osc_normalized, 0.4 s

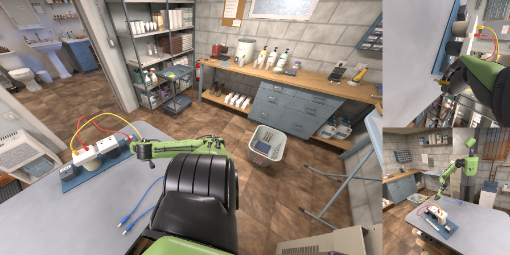R 427 -467 111, 6 -79 -61, 96 22 -20, 9, tips 14 35 124, 23 59 125, 6 59 125, -10 43 56. Base. Head -77 44. Camera 68 -81 696, 16 -70 -69, -98 -22 0

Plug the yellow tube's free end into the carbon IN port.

[0.411, 0.034, 0.196, 0.039, -0.370, 0.408, 1.00, 0.000, 0.000, 0.000, 0.000, 0.000, 0.000, 0.000, 0.000, 0.000, 0.000, 0.000, 0.000, 0.000, 0.000, 0.000, 0.000, 0.000]
